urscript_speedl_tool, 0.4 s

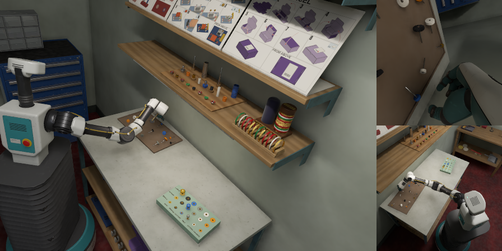R -57 1119 1680, 39 82 42, -73 0 68, 18, tips 15 24 125, 15 70 125, 6 43 74, -10 40 66, -21 38 59. Base. Camera 1189, 7 57 82, 99 -13 0

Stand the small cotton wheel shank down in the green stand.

speedl(in_tool([0.045, -0.003, 0.085, 0.00, 0.00, 0.00]), a=5)
rq_move(222)
set_thumb([0.000, 0.011, -0.001])
set_index([0.000, -0.009, 0.000])
set_middle([0.000, 0.000, 0.000])
set_ring([0.000, 0.000, 0.000])
set_little([0.000, 0.000, 0.000])
set_base([0.000, 0.000, -0.002])
